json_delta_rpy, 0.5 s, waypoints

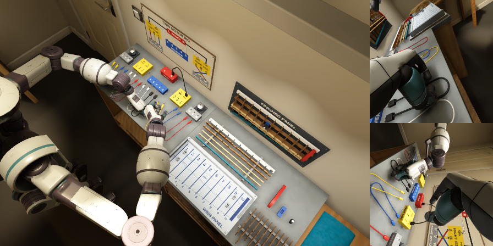R 663 -257 202, 74 11 -66, -2 99 15, 14, tips 21 34 154, 23 82 155, 9 54 93. L 620 -73 -13, 0 0 -100, -13 99 0, 7, tips 24 -39 134, 27 -77 135, 9 -54 93. Base. Camera 286 -821 1421, 30 31 -90, 70 -71 -1

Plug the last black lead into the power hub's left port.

{"right": {"position": {"x": -0.1, "y": 0.0, "z": 0.0}, "grip": 0.11, "thumb": {"thumb_x": -0.5, "thumb_y": -0.9, "thumb_z": -0.6}, "index": {"index_x": -0.2, "index_y": 0.2, "index_z": 0.1}, "middle": {"middle_x": 0.0, "middle_y": -0.3, "middle_z": -0.5}}, "left": {"position": {"x": -0.3, "y": 0.7, "z": -5.5}, "rotation": {"roll": 0.1, "pitch": 0.0, "yaw": 0.0}, "grip": 0.04, "thumb": {"thumb_x": 0.0, "thumb_y": -2.6, "thumb_z": -0.5}, "index": {"index_x": 0.1, "index_y": 2.2, "index_z": 0.5}, "middle": {"middle_x": 0.0, "middle_y": 0.0, "middle_z": 0.1}}, "base": {"forward": 0.0, "left": 0.3, "turn_left": 0.0}}
